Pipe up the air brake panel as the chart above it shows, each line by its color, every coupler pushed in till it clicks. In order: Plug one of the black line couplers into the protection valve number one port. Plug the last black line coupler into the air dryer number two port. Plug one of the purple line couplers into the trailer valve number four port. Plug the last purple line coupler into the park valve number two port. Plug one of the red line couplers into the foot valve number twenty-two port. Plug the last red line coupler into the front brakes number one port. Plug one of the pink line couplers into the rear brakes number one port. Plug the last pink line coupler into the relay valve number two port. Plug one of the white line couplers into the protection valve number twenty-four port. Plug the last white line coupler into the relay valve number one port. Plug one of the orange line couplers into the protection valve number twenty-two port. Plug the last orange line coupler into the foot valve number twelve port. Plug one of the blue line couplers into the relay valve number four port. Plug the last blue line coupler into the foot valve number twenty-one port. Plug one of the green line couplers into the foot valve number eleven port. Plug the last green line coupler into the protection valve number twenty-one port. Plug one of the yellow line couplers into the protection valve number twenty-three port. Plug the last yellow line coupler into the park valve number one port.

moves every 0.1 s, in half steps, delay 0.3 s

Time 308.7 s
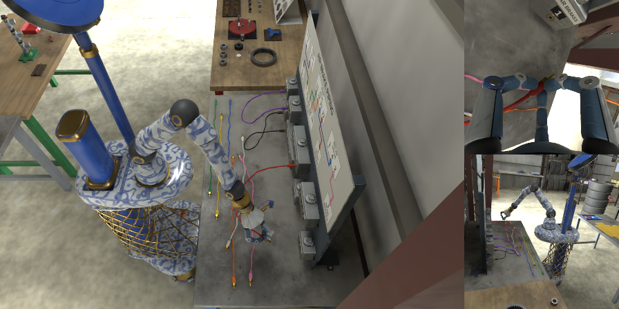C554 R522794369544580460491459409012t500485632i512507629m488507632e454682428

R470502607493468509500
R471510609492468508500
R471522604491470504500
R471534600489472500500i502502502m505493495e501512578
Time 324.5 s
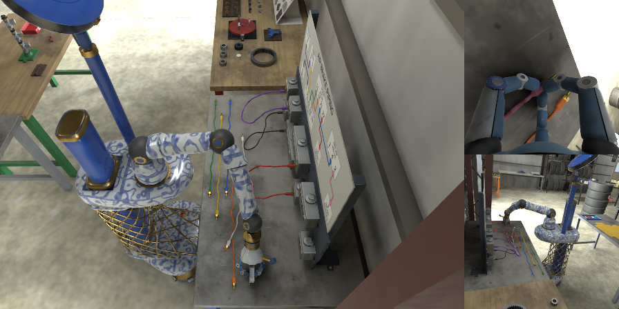C554 R511824331498576436412468465010t500488632i509505627m486510631e487733436

R501476502
R500476500494500501500t500506496i501500502m505492495
Rt500505496i502501502m504492495
Ri503501502
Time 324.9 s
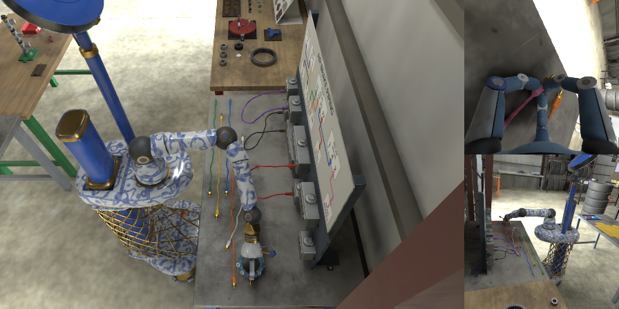C554 R511820332497560420412460473011t500488632i510506629m486510632e488745449

hold
hold
hold
R498496501
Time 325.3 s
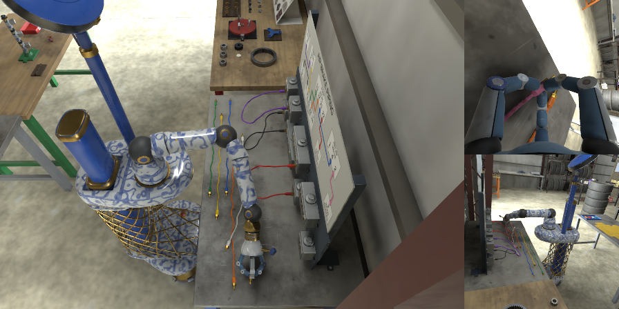C554 R511819331497559419412460474012t500488632i511506630m485509632e487745450

R498480501502498499500i501501501
R497462503504494500500m504493496
R492448508509486500500m504494496
R490442511516480502500m505494496
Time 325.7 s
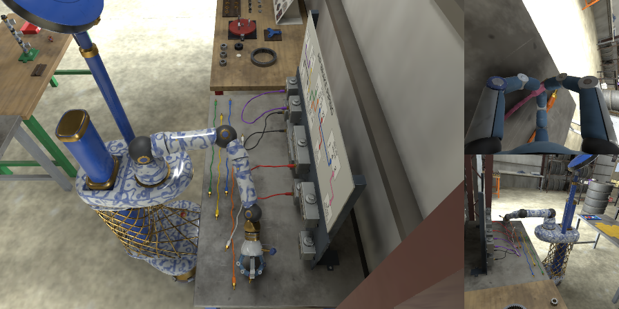C554 R511818331497559419412459474013t500488632i512506631m485509632e487743450

R489444514520476502500i500499500m506493495
R489446516521472504500t500506496i499499500
R492450517521468504500t500506495i498499499m507493494
R496456517521468504500
